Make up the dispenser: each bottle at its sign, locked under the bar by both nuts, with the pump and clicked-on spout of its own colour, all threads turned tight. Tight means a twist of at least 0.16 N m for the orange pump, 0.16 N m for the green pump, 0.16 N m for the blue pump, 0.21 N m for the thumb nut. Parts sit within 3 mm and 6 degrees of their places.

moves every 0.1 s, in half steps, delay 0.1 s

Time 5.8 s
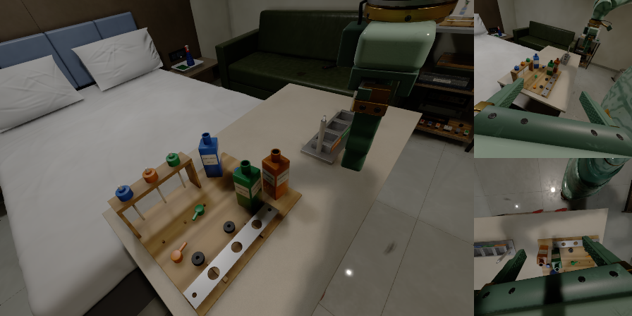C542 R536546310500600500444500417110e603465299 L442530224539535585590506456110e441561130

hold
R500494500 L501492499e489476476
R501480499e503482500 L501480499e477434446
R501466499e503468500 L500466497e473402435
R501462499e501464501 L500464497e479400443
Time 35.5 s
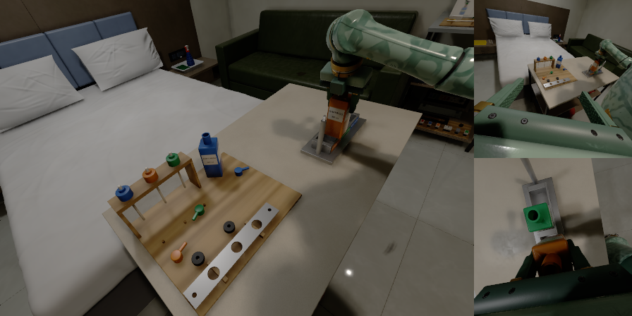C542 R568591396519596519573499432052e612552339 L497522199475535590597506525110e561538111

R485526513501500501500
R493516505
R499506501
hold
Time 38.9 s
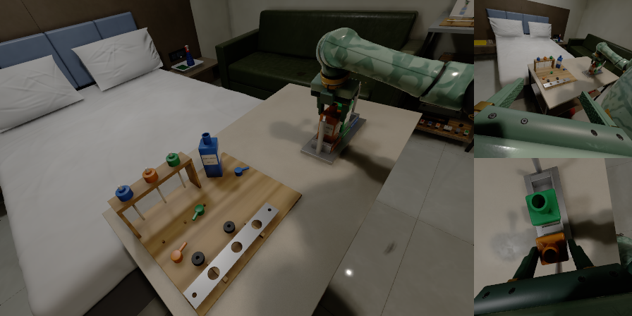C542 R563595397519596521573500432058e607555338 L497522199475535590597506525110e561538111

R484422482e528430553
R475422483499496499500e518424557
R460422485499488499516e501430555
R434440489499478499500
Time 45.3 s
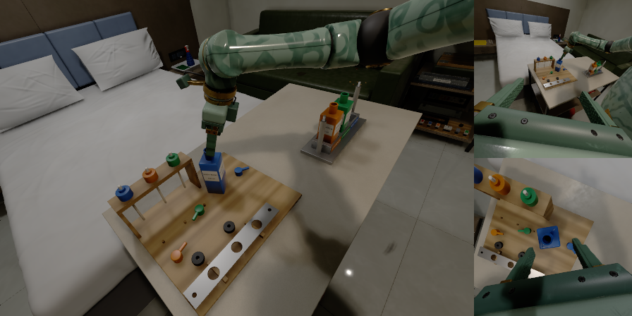C542 R475587363473596504513499599074e563536363 L497522199475535590597506525110e561538111

R481556491499508501500
R480562490499508501500e480544468
R481558494
R484550496500502500500
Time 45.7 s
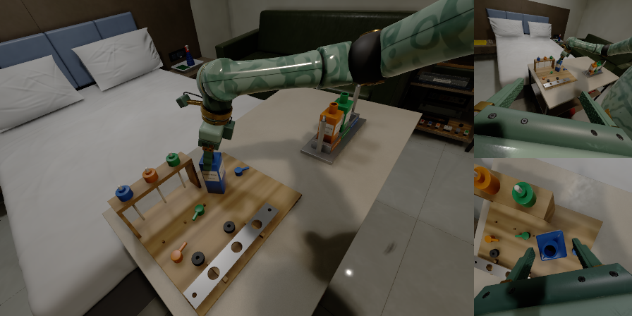C542 R471599361473596505517500599074e559544357 L497522199475535590597506525110e561538111

R489542500
R492532500
R496518502
hold
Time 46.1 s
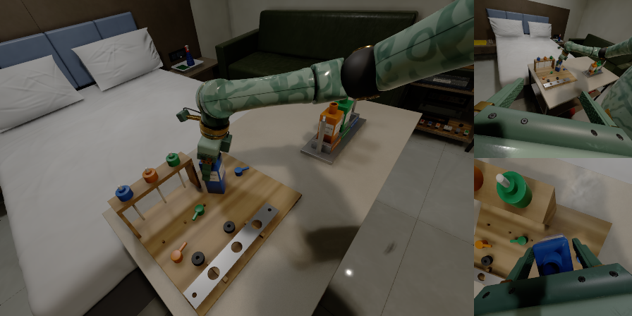C542 R469607361474596505518500598074e556547354 L497522199475535590597506525110e561538111

hold
R501498499500500500473
hold
hold
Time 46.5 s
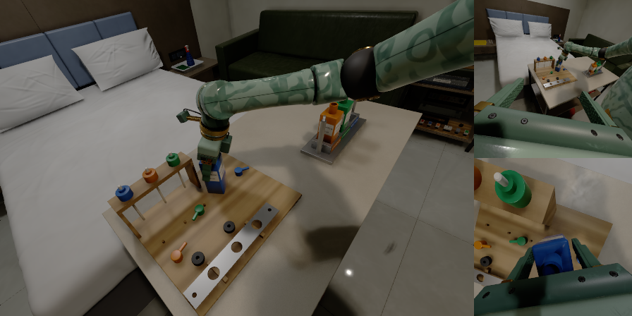C542 R470607361474596505518500598056e556547354 L497522199475535590597506525110e561538111

R500500500
hold
R500500500500500500494
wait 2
R500476500
R500452500
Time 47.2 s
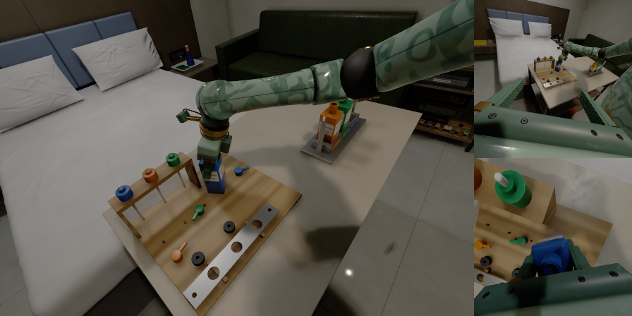C542 R470606361474596505518500598051e556547354 L497522199475535590597506525110e561538111

R501430501
R503422500e501468523
R500414500e499466521
R500414500
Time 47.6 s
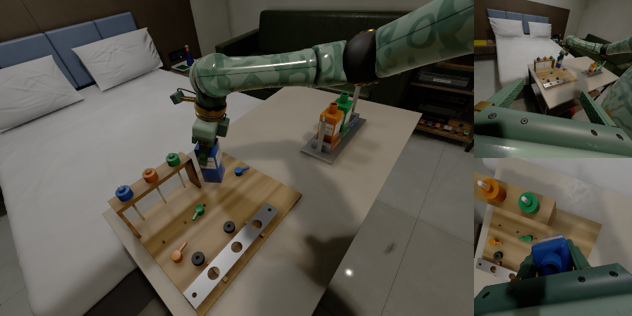C542 R470592361473596505518500598051e557541358 L497522199475535590597506525110e561538111

R500414500
R501414501
R503410500500502500500
R509408502500504500500e497446521
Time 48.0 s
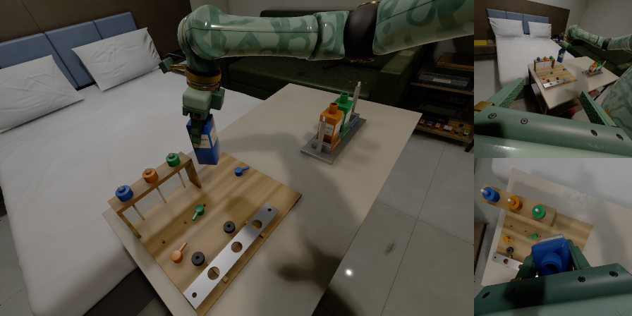C542 R470571361473596505518500598051e556529364 L497522199475535590597506525110e561538111

R523404508500510500500e512438525
R542404514499518499500e526440524
R562416519499528499500e539470517
R575434522500534500500
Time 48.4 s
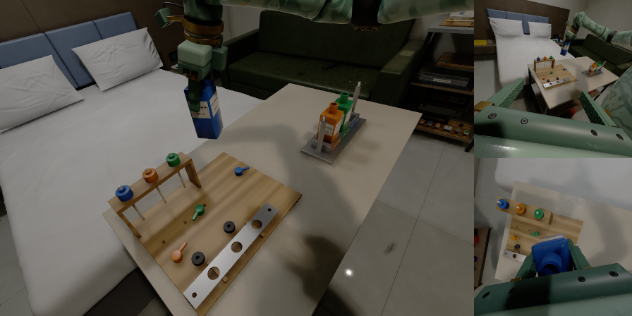C542 R475554363473596507527500596051e559520368 L497522199475535590597506525110e561538111

R583454528501538499500
R588466532500540497500
R590476532500542497500
R590482532501542499500
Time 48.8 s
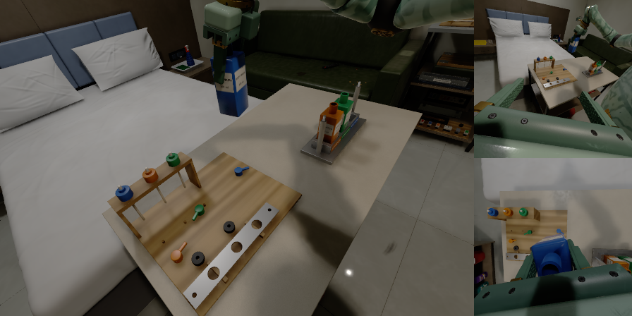C542 R495544369476596515555501583051e572524368 L497522199475535590597506525110e561538111

R592486530501540499500
R595488530500540497500e578490498
R595492530500540497500
R595496530499542499500
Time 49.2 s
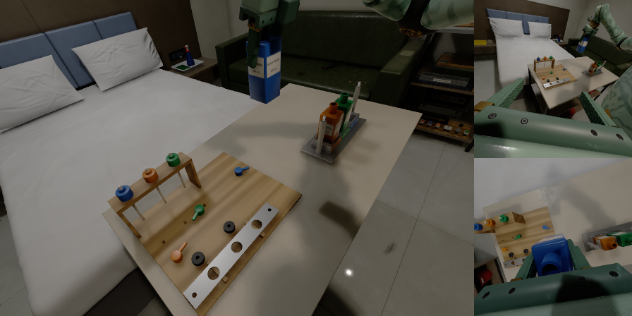C542 R511541374481596521574500567051e583525368 L497522199475535590597506525110e561538111

R595500530499542499500
R595504530500540497500
R595510530501540499500
R595514530500542500500
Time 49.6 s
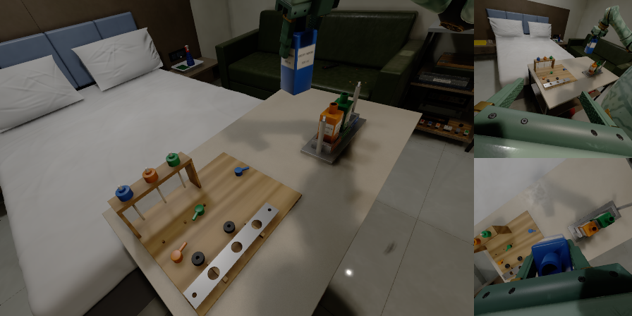C542 R530541380488596525590500544051e598524364 L497522199475535590597506525110e561538111

R595516530500542500500
R593520529500540497500e561516461
R590526529500540497500
R587530526500540500500
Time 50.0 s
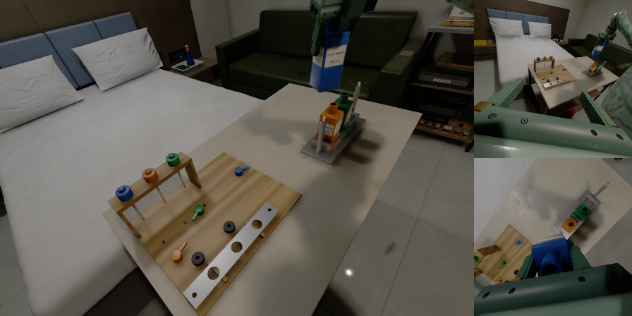C542 R550545386495596527599500516051e613526357 L497522199475535590597506525110e561538111

R587532526500540500500
R586536525500540500500
R584540523501538499500e525538452
R580544522501538499500e522536452
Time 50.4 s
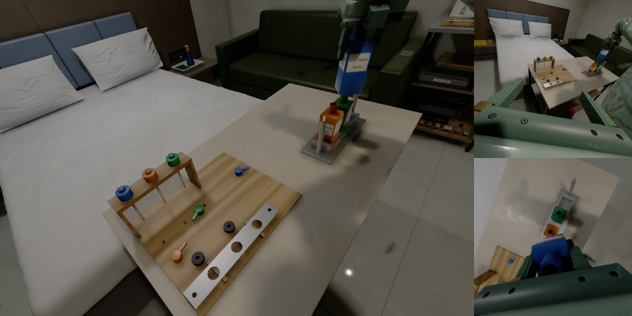C542 R568553391503596527599501487051e622532347 L497522199475535590597506525110e561538111

R577546522500540500500e521528457
R577548522500540500500e511534458
R577550522500538500500e498544460
R576552521501538499500e498538463
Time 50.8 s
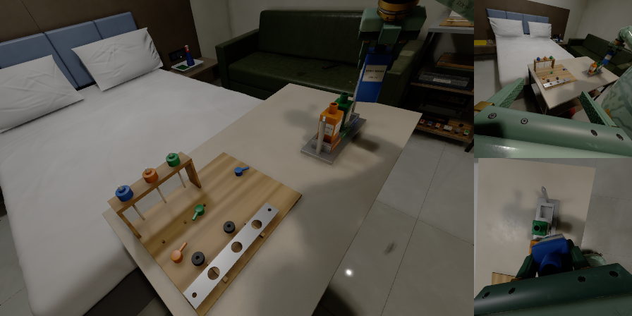C542 R587564396511596524590500457051e626542335 L497522199475535590597506525110e561538111

R580556522501538499500e499532466
R583558525501536499500
R576556529500528500500
R562554536500518500500
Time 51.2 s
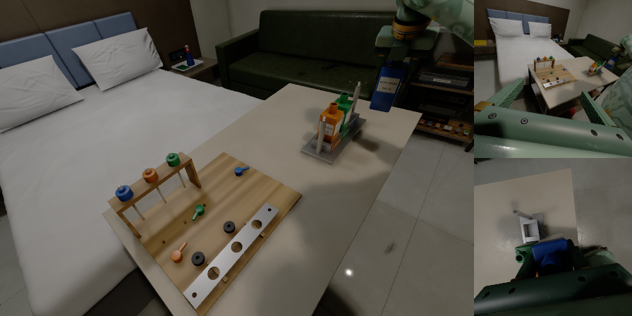C542 R602575400517596521578500437051e625547330 L497522199475535590597506525110e561538111

R534546545501510499500
R504536552
R473520556
R453508554503500500500e460496547
